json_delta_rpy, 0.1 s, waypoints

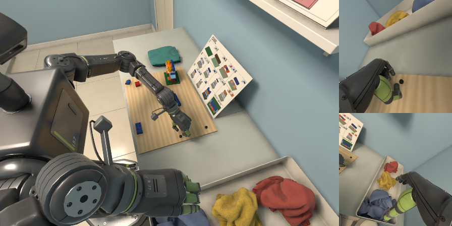R 370 -263 414, 0 0 -100, 100 0 0, 96, tips 15 -12 123, 21 106 124, 4 106 125, -13 107 122, -28 104 102. L 484 85 45, -1 0 -100, -68 74 0, 13, tips 17 -27 106, 18 -67 107, 6 -44 75, -10 -40 66, -22 -39 60. Base. Camera 377 -349 820, 7 59 -80, 99 -16 -3

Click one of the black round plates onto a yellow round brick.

{"right": {"position": {"x": 0.2, "y": 0.1, "z": -0.1}, "rotation": {"roll": 0.0, "pitch": -0.1, "yaw": 0.0}}, "left": {"position": {"x": -0.4, "y": -1.2, "z": -5.0}, "rotation": {"roll": 0.0, "pitch": -0.1, "yaw": 0.0}, "thumb": {"thumb_x": 0.0, "thumb_y": -0.7, "thumb_z": -0.5}, "index": {"index_x": 0.0, "index_y": 0.7, "index_z": 0.2}, "middle": {"middle_x": 0.0, "middle_y": 0.5, "middle_z": -0.2}, "ring": {"ring_x": 0.0, "ring_y": 0.0, "ring_z": -0.2}, "little": {"little_x": 0.2, "little_y": 0.0, "little_z": 0.1}}, "base": {"forward": 0.2, "left": -0.6, "turn_left": 0.0}}
